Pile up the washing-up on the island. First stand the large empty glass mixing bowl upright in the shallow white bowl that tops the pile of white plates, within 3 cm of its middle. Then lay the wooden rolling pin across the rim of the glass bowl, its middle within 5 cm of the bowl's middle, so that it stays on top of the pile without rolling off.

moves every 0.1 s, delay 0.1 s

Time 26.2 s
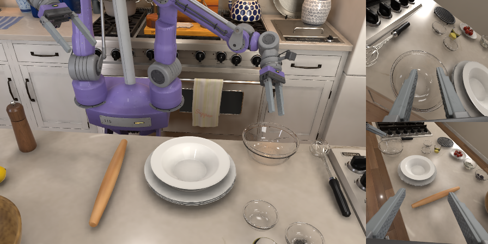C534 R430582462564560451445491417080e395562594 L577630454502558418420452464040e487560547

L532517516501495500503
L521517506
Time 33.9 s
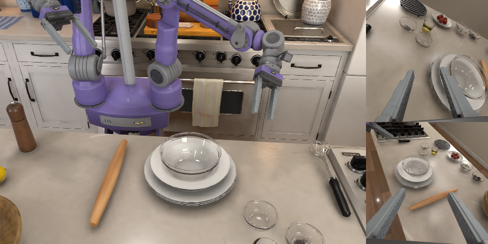C534 R432583461564553444441488421080e394564599 L560624440478557421413452489048e490560544

R508517483483512490500
R510521480482515487496
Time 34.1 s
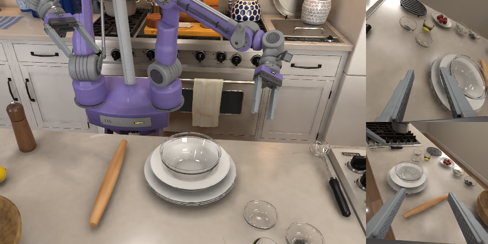C534 R433585458563545437436484425080e393565601 L560624440478557421413452489048e490560544

R512527477484518485500
R512531477488519486500
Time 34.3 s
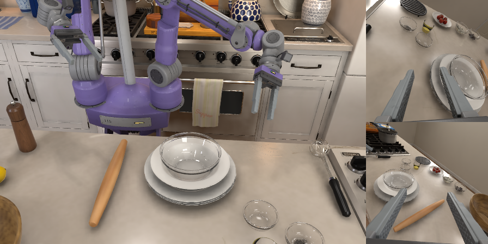C534 R436591453557525422424481438076e386567604 L560624440478557421413452489048e490560544

R509525484494514491500
R505515492499507495500
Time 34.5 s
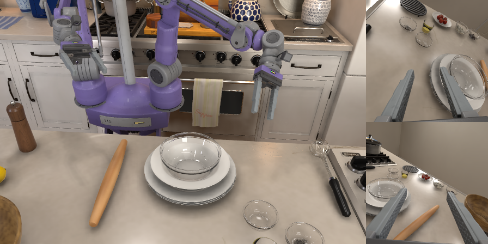C534 R438598448548514413415485450076e382565599 L560624440478557421413452489048e490560544

R503508495501504497500
R503507496501504498497
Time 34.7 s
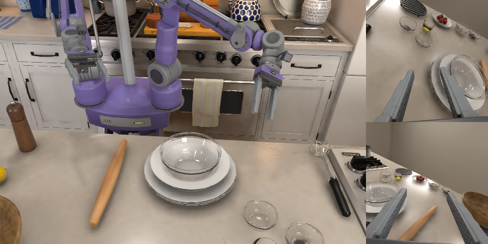C534 R439600447546513412413487453076e382565598 L560624440478557421413452489048e490560544

R503508495501504498500
R503509495502504498500
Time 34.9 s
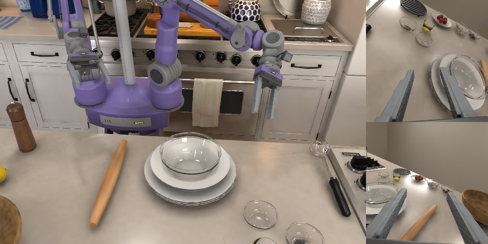C534 R440602446542512410411489456073e380564595 L560624440478557421413452489048e490560544

R503509495502504499500
R503506495500504498500
